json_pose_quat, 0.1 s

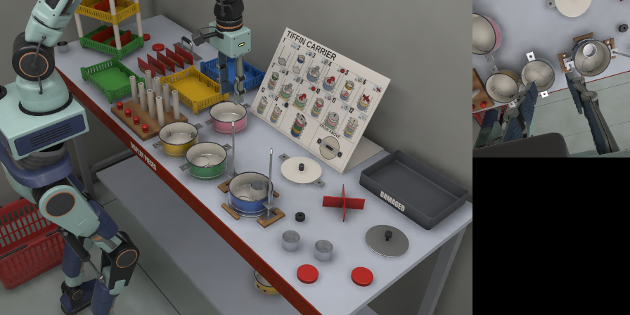R 381 -411 279, 2 -1 -100, -4 -100 1, 51. Base. Camera -351 -1339 1011, 49 61 -63, 78 -63 0
{"arm": {"position": [0.381, -0.411, 0.279], "rotation": [0.003, 1.000, -0.019, 0.008], "gripper": 0.051}, "base": [0.000, 0.000, 0.000]}

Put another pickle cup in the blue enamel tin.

{"arm": {"position": [0.388, -0.358, 0.279], "rotation": [-0.002, 1.000, -0.026, 0.007]}}
